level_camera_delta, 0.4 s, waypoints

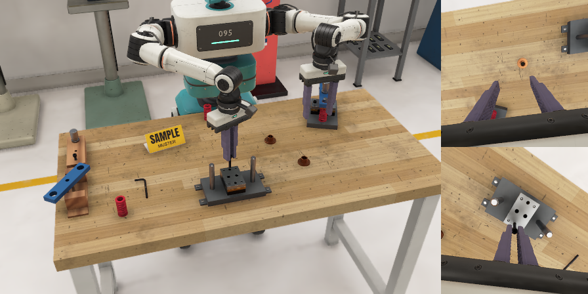R 15 863 1127, 1 100 0, -80 0 -60, 12. L 295 789 1244, 0 100 0, -97 0 -25, 68. Base. Camera 976, -1 59 80, 100 1 0

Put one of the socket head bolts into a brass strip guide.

R500503500500500500496 L500500500 B500500500
